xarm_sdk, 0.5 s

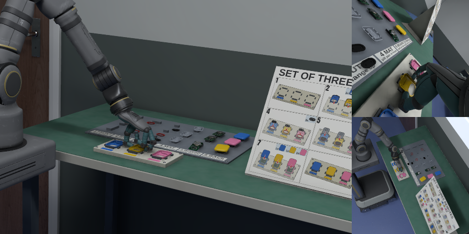R 326 -259 5, 0 0 -100, -3 -100 0, 21, tips 13 16 91, 14 62 92, 5 37 55. Base. Camera -993 -1041 503, 86 44 -25, 47 -88 6
arm.set_servo_cartesian([326.3, -259.3, 4.9, -179.8, 0.3, -1.8])
arm.set_gripper_position(222)
arm.move_thumb(13.4, 15.6, 90.6)
arm.move_index(14.0, 61.6, 91.8)
arm.move_middle(5.2, 36.9, 55.0)
base.move(0.0, 0.0, 0.0)

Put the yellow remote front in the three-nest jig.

arm.set_servo_cartesian([325.7, -259.1, 4.7, -179.8, 0.2, -1.8])
arm.set_gripper_position(209)
arm.move_thumb(14.3, 15.6, 90.6)
arm.move_index(14.0, 60.6, 91.8)
arm.move_middle(5.2, 36.9, 54.9)
base.move(0.0, -0.1, 0.0)
